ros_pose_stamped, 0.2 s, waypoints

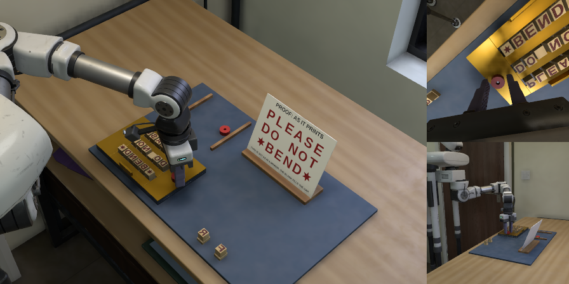R 606 -60 45, 0 0 -100, 59 81 0, 35. Base. Camera -46 -636 1036, 56 41 -72, 59 -81 0
pose: {position: {x: 0.6060, y: -0.0603, z: 0.0446}, orientation: {x: 0.311, y: 0.950, z: -0.002, w: 0.001}}
gripper: {position: 0.0346}
base: {forward: 0.0000, left: 0.0000, turn_left: 0.000}

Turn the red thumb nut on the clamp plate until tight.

pose: {position: {x: 0.6058, y: -0.0600, z: 0.0451}, orientation: {x: 0.041, y: 0.999, z: -0.001, w: 0.002}}
base: {forward: -0.0003, left: 0.0000, turn_left: 0.000}
